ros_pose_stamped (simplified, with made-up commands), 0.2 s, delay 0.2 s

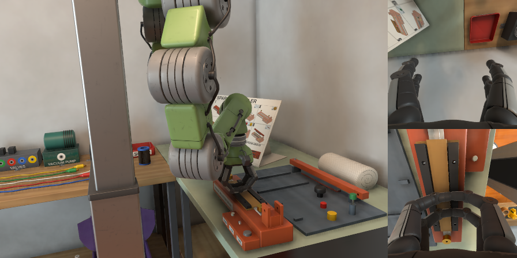R 239 11 65, 0 0 -100, -100 2 0, 0, tips 18 -6 129, 18 4 129, -18 5 130, -18 -5 130. L 185 772 327, 5 25 -97, -99 12 -2, 126, tips 18 74 147, 18 -74 147, -18 -74 147, -18 74 147. Base. Camera -116 -852 472, 25 94 -22, 96 -27 -6
right_pose: {position: {x: 0.2386, y: 0.0111, z: 0.0647}, orientation: {x: -0.699, y: 0.715, z: 0.001, w: 0.001}}
right_gripper: {position: 0.0000}
right_thumb: {thumb_x: 0.0177, thumb_y: -0.0058, thumb_z: 0.1289}
right_index: {index_x: 0.0184, index_y: 0.0036, index_z: 0.1290}
right_middle: {middle_x: -0.0184, middle_y: 0.0046, middle_z: 0.1300}
right_ring: {ring_x: -0.0184, ring_y: -0.0050, ring_z: 0.1303}
left_pose: {position: {x: 0.1846, y: 0.7719, z: 0.3272}, orientation: {x: -0.657, y: 0.743, z: 0.079, w: 0.102}}
left_gripper: {position: 0.1261}
left_thumb: {thumb_x: 0.0184, thumb_y: 0.0740, thumb_z: 0.1466}
left_index: {index_x: 0.0184, index_y: -0.0741, index_z: 0.1465}
left_middle: {middle_x: -0.0184, middle_y: -0.0741, middle_z: 0.1465}
left_ring: {ring_x: -0.0184, ring_y: 0.0741, ring_z: 0.1465}
base: {forward: 0.0000, left: 0.0000, turn_left: 0.000}

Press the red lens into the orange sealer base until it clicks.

right_pose: {position: {x: 0.2568, y: 0.0007, z: 0.0917}, orientation: {x: -0.681, y: 0.733, z: -0.001, w: 0.000}}
right_thumb: {thumb_x: 0.0182, thumb_y: 0.0141, thumb_z: 0.1121}
right_index: {index_x: 0.0184, index_y: -0.0259, index_z: 0.1018}
right_middle: {middle_x: -0.0184, middle_y: -0.0273, middle_z: 0.0995}
right_ring: {ring_x: -0.0184, ring_y: 0.0270, ring_z: 0.0993}
left_pose: {position: {x: 0.1839, y: 0.7697, z: 0.3290}, orientation: {x: -0.657, y: 0.743, z: 0.080, w: 0.102}}
base: {forward: 0.0001, left: 0.0001, turn_left: 0.000}
